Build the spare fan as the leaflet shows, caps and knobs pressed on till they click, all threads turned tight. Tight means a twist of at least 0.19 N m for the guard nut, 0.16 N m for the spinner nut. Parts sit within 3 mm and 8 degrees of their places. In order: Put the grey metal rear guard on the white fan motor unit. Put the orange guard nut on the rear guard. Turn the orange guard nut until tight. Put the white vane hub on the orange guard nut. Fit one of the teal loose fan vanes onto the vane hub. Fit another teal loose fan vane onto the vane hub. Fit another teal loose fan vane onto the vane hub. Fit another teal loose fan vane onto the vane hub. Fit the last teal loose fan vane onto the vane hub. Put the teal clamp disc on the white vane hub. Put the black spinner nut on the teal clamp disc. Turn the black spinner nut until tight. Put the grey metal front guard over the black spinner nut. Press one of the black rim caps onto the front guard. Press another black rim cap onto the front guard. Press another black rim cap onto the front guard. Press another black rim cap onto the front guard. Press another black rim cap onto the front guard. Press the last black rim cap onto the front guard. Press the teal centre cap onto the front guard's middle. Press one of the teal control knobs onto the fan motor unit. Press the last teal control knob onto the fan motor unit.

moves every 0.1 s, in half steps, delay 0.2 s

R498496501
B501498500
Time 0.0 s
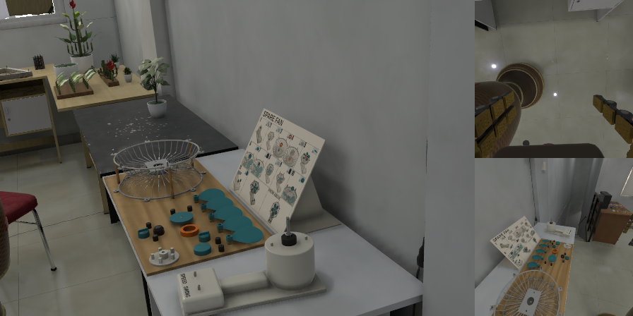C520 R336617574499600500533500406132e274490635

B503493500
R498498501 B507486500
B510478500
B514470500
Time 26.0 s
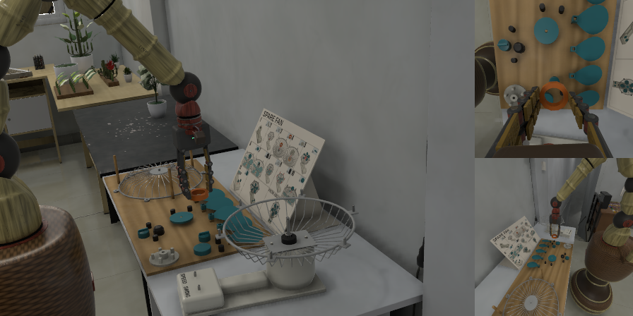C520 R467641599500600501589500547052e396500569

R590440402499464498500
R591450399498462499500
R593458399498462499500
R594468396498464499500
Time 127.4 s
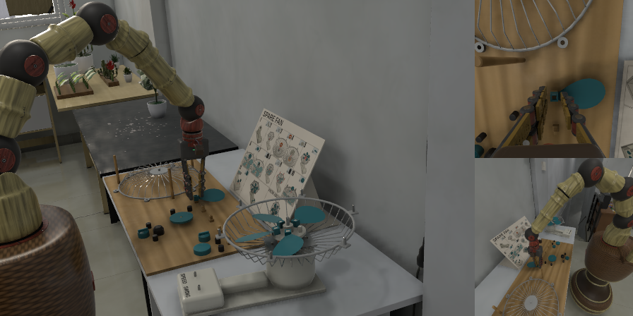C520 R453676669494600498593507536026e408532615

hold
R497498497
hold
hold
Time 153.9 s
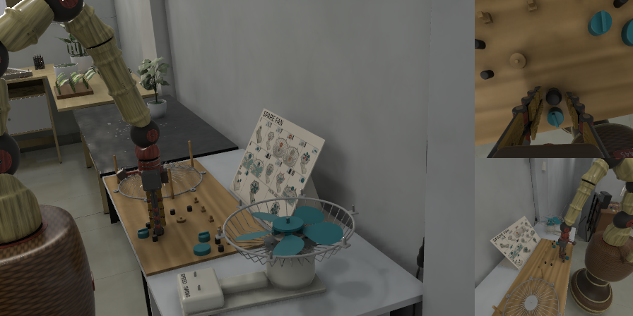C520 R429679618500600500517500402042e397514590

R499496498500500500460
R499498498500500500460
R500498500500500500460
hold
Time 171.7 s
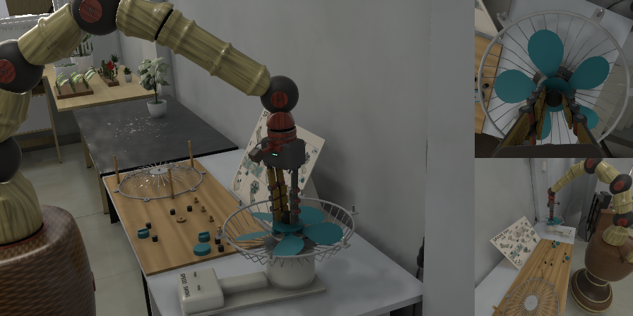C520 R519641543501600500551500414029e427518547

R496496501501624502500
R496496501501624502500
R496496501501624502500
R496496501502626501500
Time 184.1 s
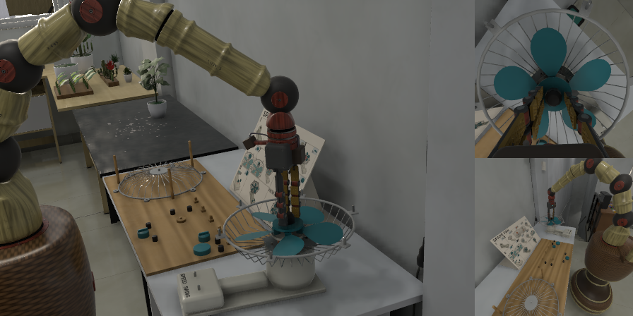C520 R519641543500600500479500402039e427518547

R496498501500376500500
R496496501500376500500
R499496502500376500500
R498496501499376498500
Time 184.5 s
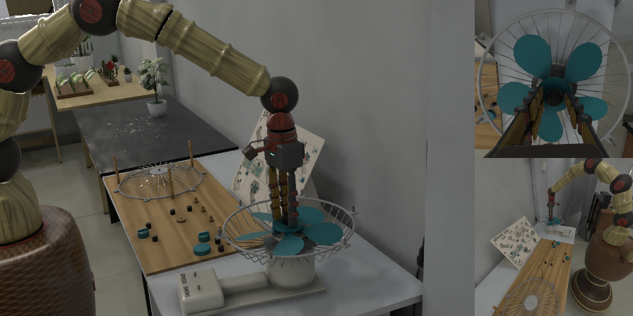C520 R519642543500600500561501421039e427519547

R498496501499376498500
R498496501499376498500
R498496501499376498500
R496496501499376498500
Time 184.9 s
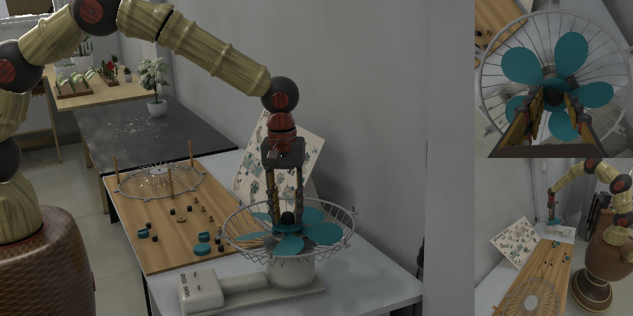C520 R519641543500600500599500485039e428519547

R496496501499376498500
R497496503500376500500
R499496502500390500461
R498496501500434500500
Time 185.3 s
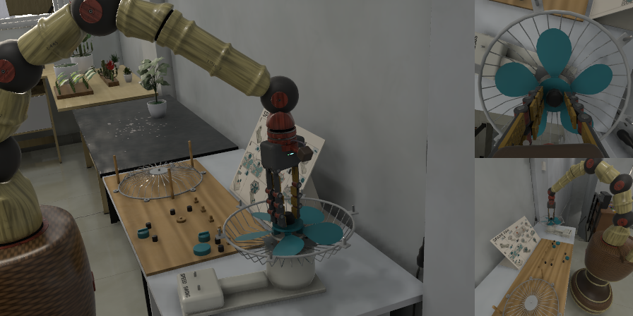C520 R519641543500600500575500566039e427519547

R498496501499476498500
hold
hold
hold
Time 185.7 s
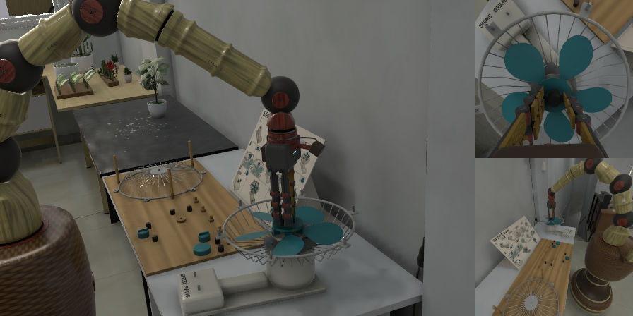C520 R519641543500600500543500590031e427519547

hold
hold
hold
hold
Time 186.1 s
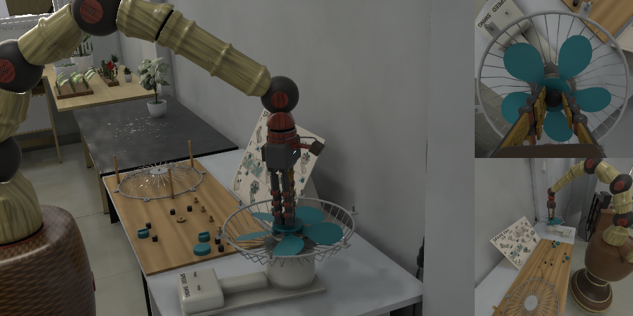C520 R519641543500600500543500590029e427519547

hold
hold
R496496499501548502500
R496496499501596502500
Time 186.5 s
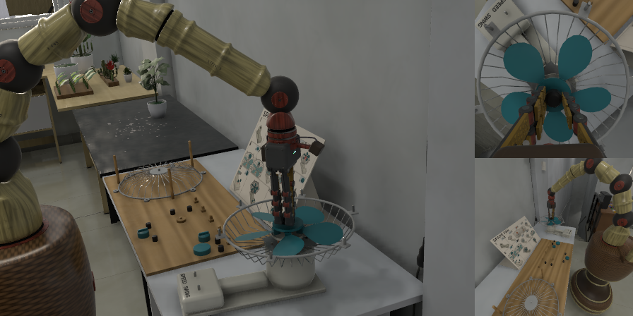C520 R519641543500600500544500590029e427519547

R496496499501622502500
R496496499501626502500
R496496499501626502500
R494496500501626502500
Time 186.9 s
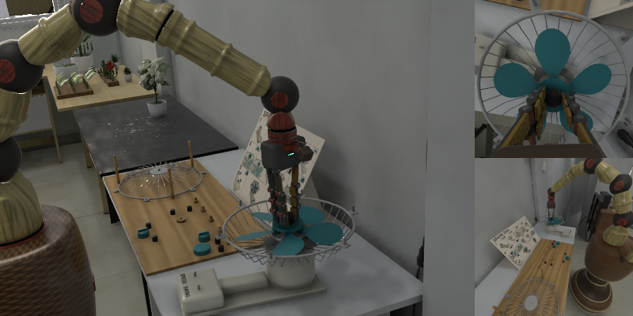C520 R519641543500600500593500537029e427519547

R494496500501626502500
R494496500501626502500
R494496500501626502500
R494496502501626502500
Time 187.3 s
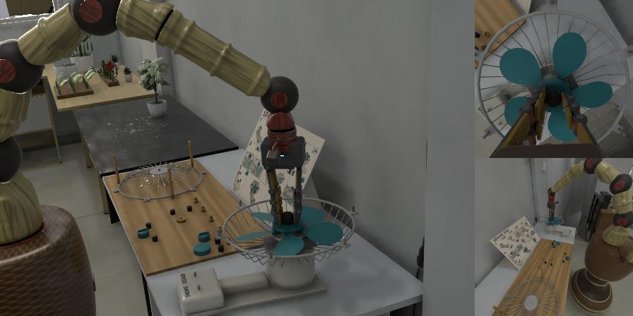C520 R519642543501600500588499453029e427518547

R494496502501626502500
R494496502502626501500
R494496502502626501500
R494496502502626501500
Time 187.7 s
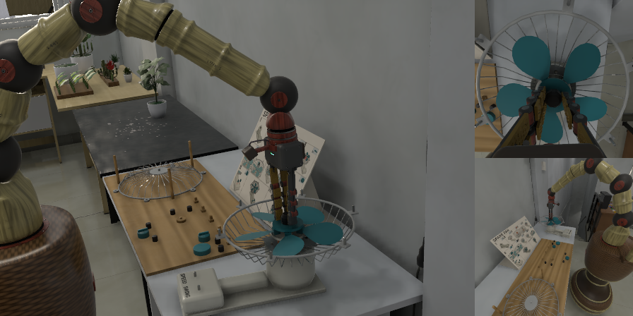C520 R519642543501600499521499402029e427518548

R494496502502626501500
R494496502502624501500
R495496503504624501500
R495496503504626501500
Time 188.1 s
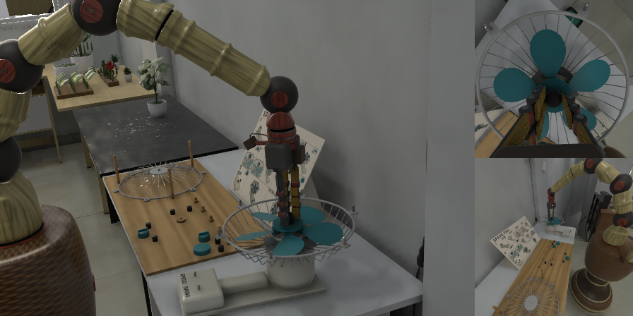C520 R519642542501600499447499415029e427518548

R497496503502626499500
R497496503502626499500
R497496503500626500500
R496496501500626500500
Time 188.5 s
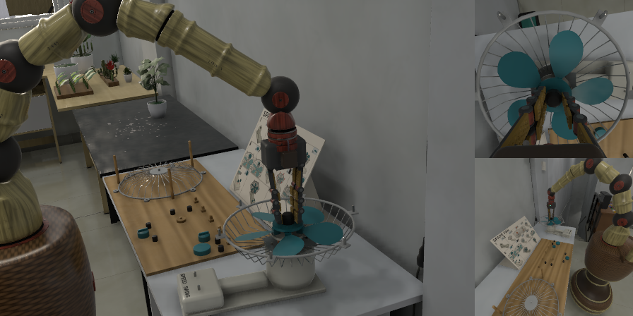C520 R519642543500600500400500496029e428519548

R496496501500624500500
R496496501500624500500
R496496501500624500500
R496496501500616500500
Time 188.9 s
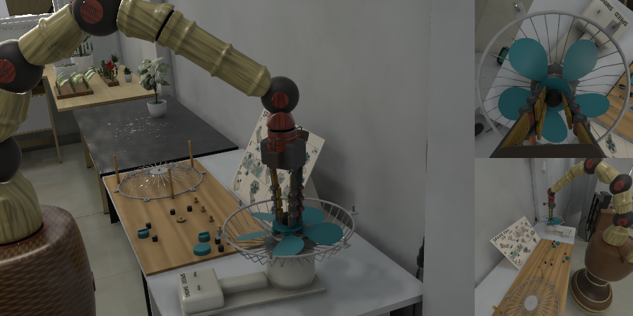C520 R519642543500600500433500574029e428519548

R496496501500576500500
R496496501500532500500
hold
hold
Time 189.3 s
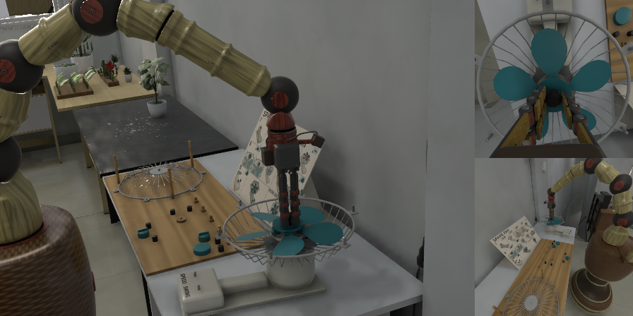C520 R519642543500600500482500598029e427519548

R496496499500498500510
hold
hold
hold
R498496501
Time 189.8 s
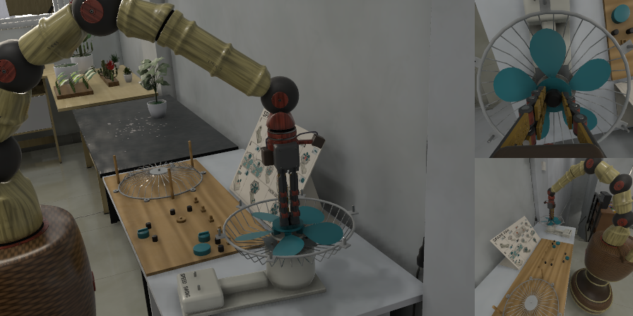C520 R519642543500600500482500598030e427519548

hold
R499498502500492500500
R499496502500454500500
R499496502500410500500
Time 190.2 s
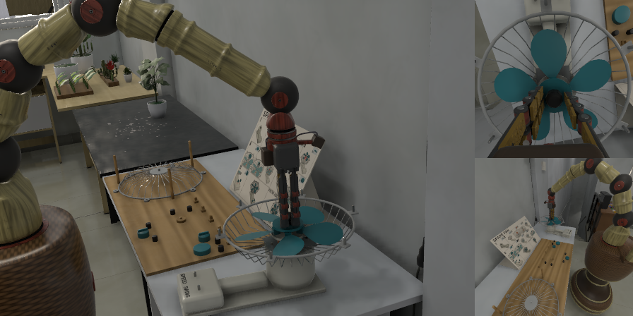C520 R519642543500600500482500598039e428519547

R498496501500386500500
R496496501500382500500
R496494501501382498500
R498494501501380498500
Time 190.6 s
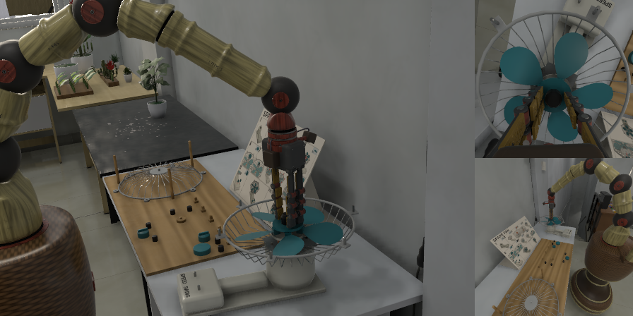C520 R519642543499600500422500562039e428519548

R498496501499380498500
R496498501498380501500
R496498501500380500500
R498496501500380500500
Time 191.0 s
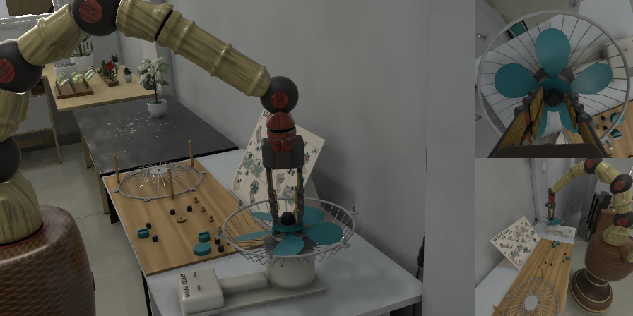C520 R519642543500600500401500483039e427519548

R498496501499382498500
R496496501499382498500
R496496501500380500500
R498496501500380500500
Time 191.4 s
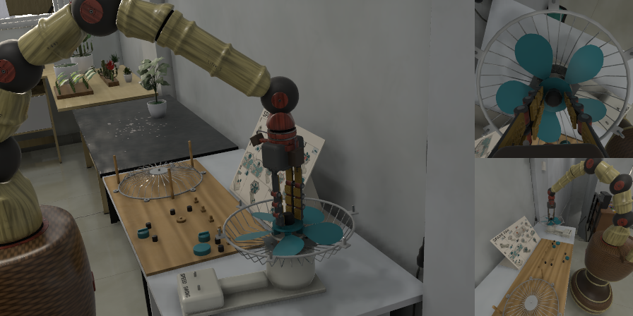C520 R519642543500600500446500416039e427518547

R498498501499380498500
R498496501499382498500
R496496501499382498500
R499496502500380500500
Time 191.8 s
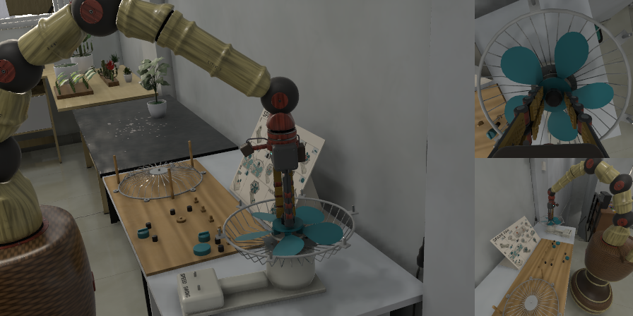C520 R519642543500600500527500404039e427519547

R496498501500380500500
R498496501499380498500
R498496501499382498500
R498494501499382498500
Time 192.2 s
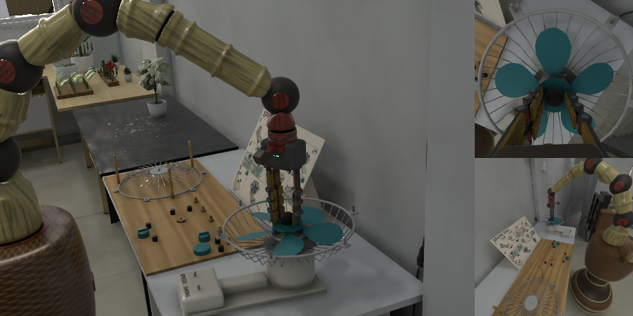C520 R519642543499600501585501447039e428519547

R497496503499380498500
R499496502499388498461
R496496501500428500500
R498496501500470500500
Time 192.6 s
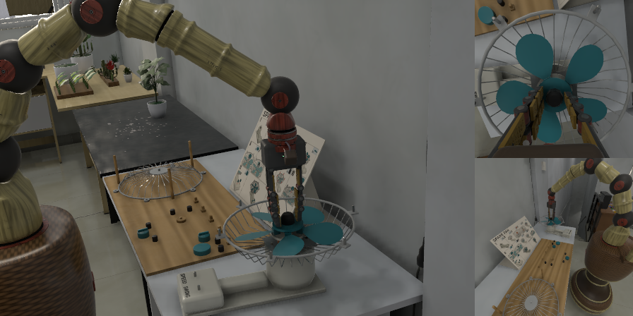C520 R519642543500600500596500527039e428519547

R498496501
hold
hold
hold
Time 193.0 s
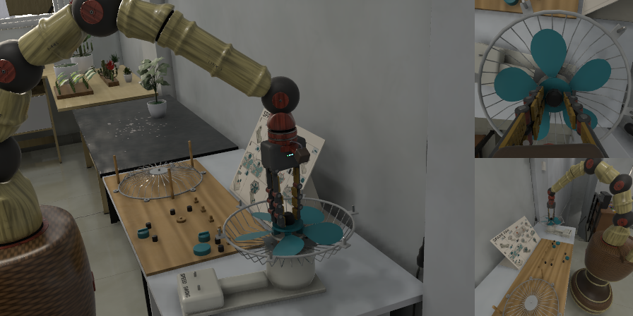C520 R519642543500600501588500547031e428519547

hold
hold
hold
hold
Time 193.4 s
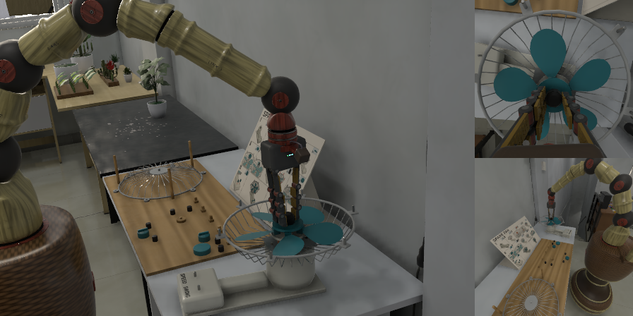C520 R519642543500600500588500547029e428519547

hold
R496496501500546500500
R496496501500590500500
R496496501500614500500
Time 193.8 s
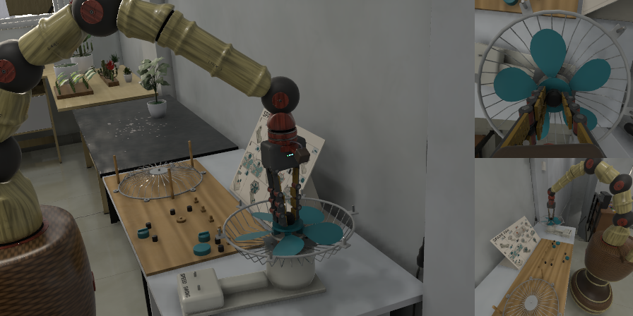C520 R519642543500600501592500538029e427519547

R496496501501614502500
R496496501501616502500
R496496501501616502500
R496496501501616502500
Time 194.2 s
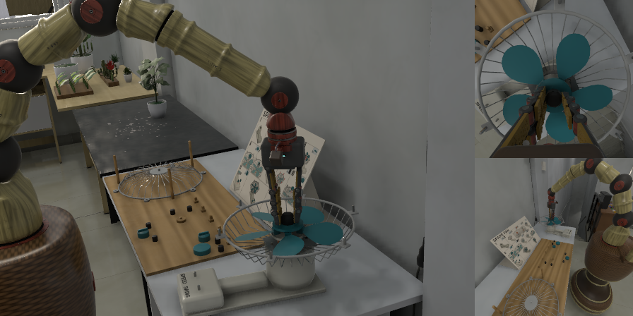C520 R519642543501600500592500461029e427519547

R496496501501614502500
R496496501501614502500
R494496502501616502500
R494496502502616501500
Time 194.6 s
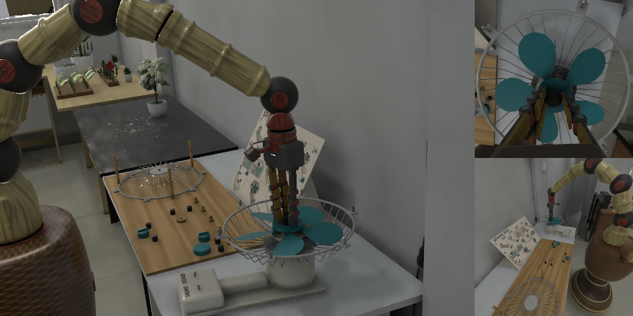C520 R519642543501600500535499406029e427519548

R494496502502616501500
R494496502502616501500
R494496502502616501500
R494496502502614501500
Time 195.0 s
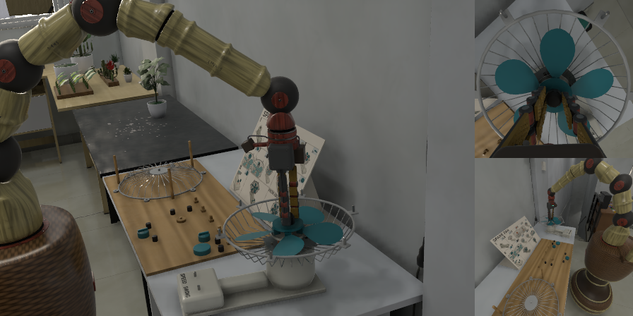C520 R519642543500600499456500410029e427519548

R494496502500614500500
R494496502500616500500
R494496502500616500500
R494496502501616502500
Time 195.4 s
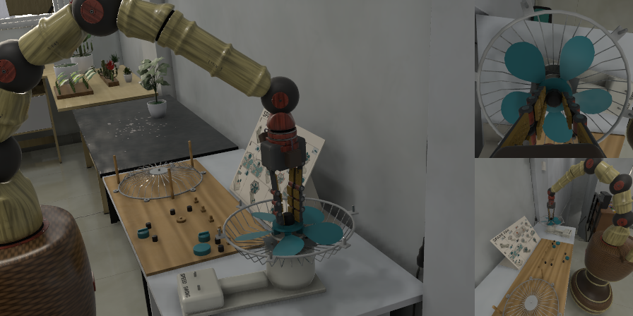C520 R519642543500600499405500469029e427519548

R494496502502612501500
R496496501502600499500
R496496501501582502500
R496496501501564502500
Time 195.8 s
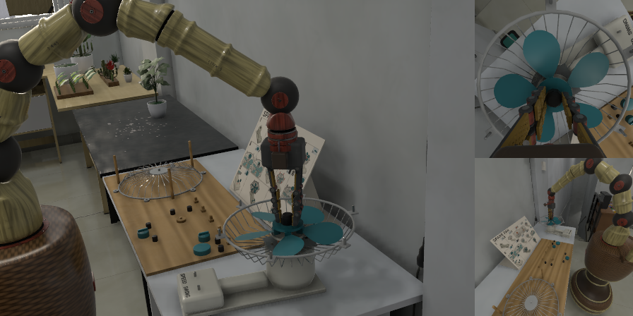C520 R519642543500600500410501544029e427519547

R496496501501548502500
R496496501501534502500
R496496501500524500500
R496496501500516500500
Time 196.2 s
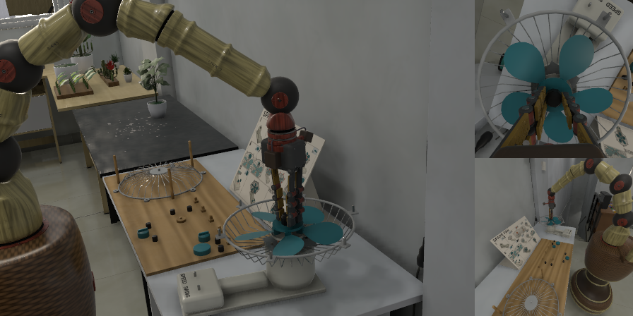C520 R519642543500600499431500572029e428519548

hold
hold
R496496501501504502511
hold
hold
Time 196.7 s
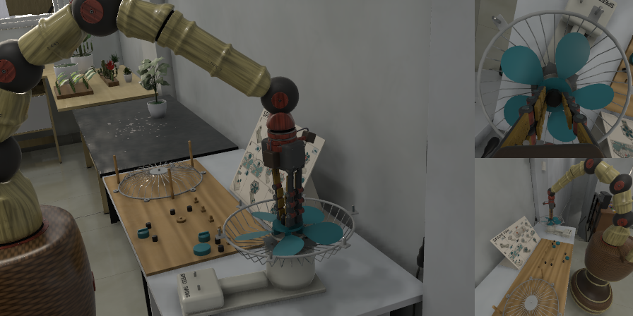C520 R519642543500600499435501576029e427519548

hold
R496496501502502499500
R499496502
hold
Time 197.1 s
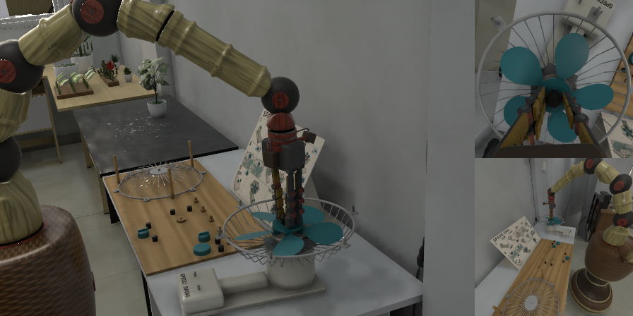C520 R519642543499600500436500577039e428519547

hold
hold
R498478501
R496458501
R494434508499496498500
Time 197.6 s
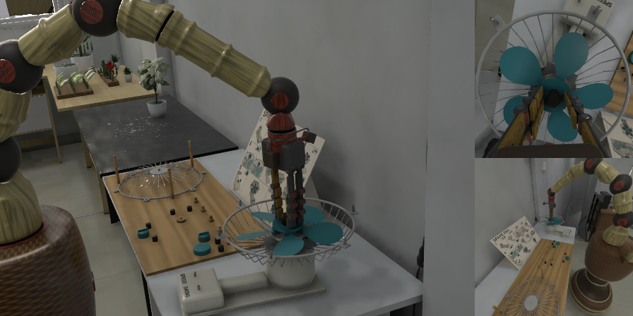C520 R519642543500600500436500577040e427519547

R484428519500494500500
R475426540500490500500
R463438562499488502497
R450446586498484501500
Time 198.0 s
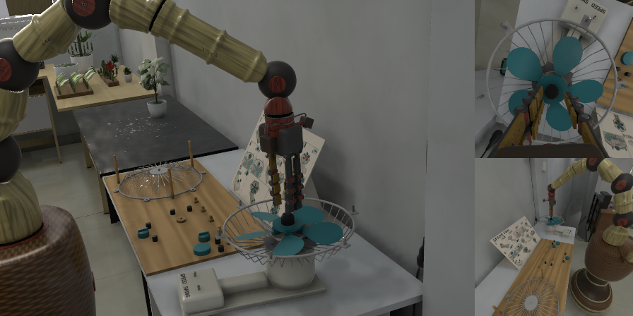C520 R518631544500600500434500575040e423514548

R437452604500482500500
R429460614502482501500
R428468618502482501495
R429478620501482502500
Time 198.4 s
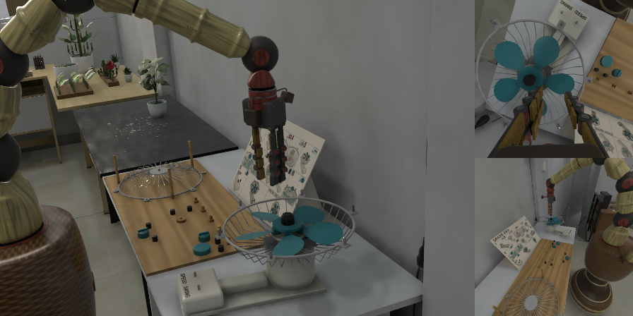C520 R509620560501600499427501568040e413506555

R429482620501482502500
R429488620502482501500
R428490618502482501500
R428494618502482501500
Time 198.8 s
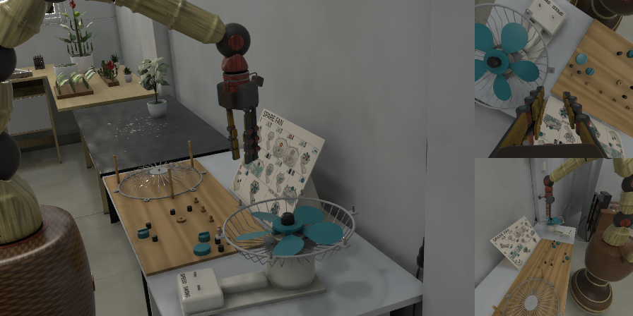C520 R493615587500600499418501557035e399499565

R429498620502480501496
R429502620502480501500
R428504618502482501495
R430506618502482501500
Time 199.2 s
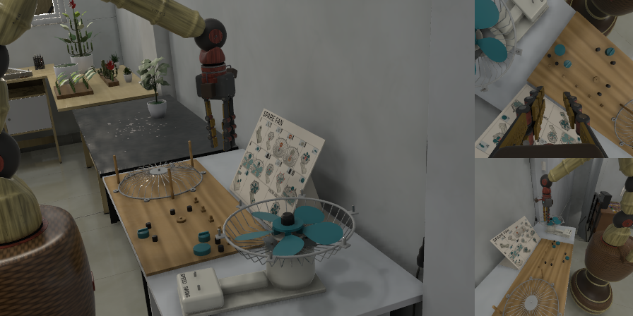C520 R479615612501600499411501545035e392498572

R428508618502482501497
R430510618502482501500
R430512618502482501500
R430516618502480501500
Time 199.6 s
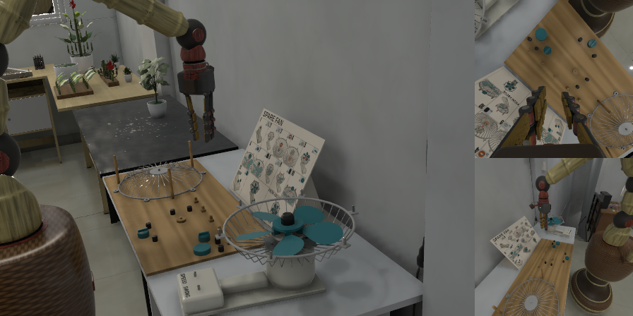C520 R466616633501600499406501535029e390498579

R428520618502480501500
R430522618502482501500
R429526616502482501496
R431530616502482501500
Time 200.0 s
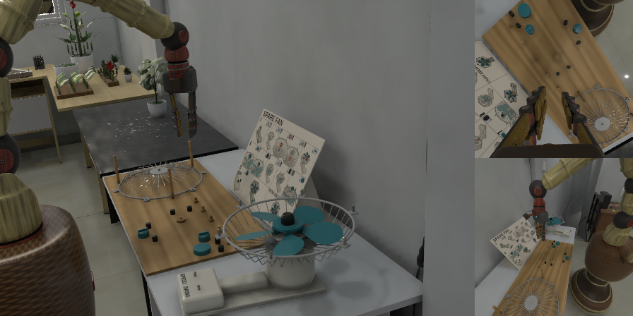C520 R452620657501600499403501522029e388501590

R431534616502482501495
R431540614502482501500
R432544611502482501500
R434552611502480499500
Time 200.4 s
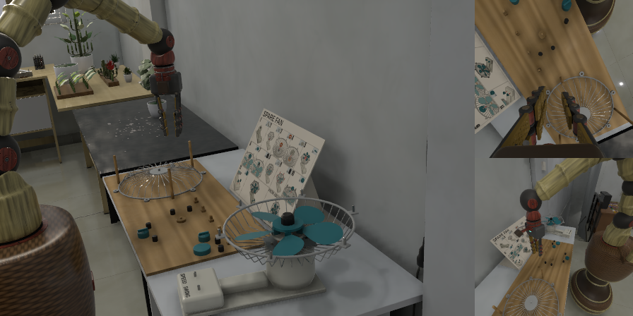C520 R438626681500600499400500510028e386508604

R438558608504480499500
R441572598504482501500
R448580584502484501497
R461588562502484501500
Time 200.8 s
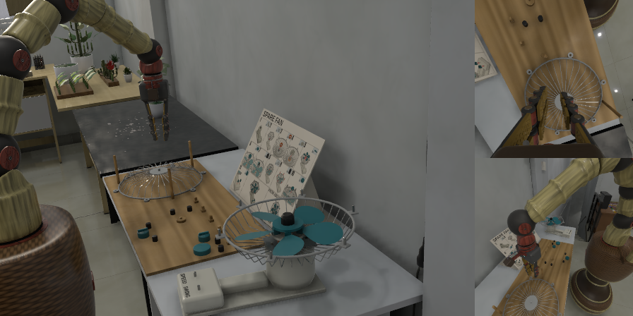C520 R425637704501600498400501496024e384518620

R474586544504486499500
R489574522504490499500
R495554505
R499530498
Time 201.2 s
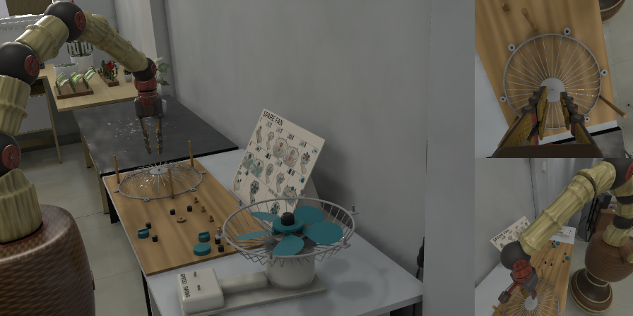C520 R417654718500600499401500485024e383531633

hold
hold
hold
hold
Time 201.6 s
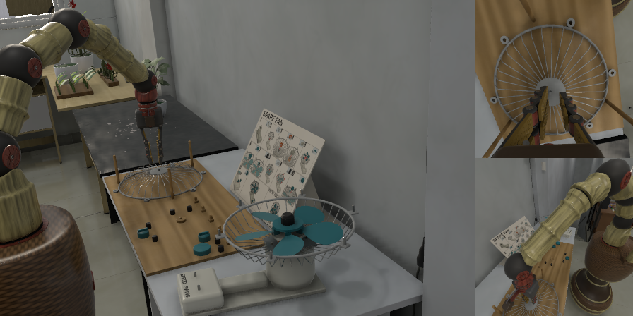C520 R416662719501600500401501483021e384535635

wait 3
R501496496
R500496494
hold
hold
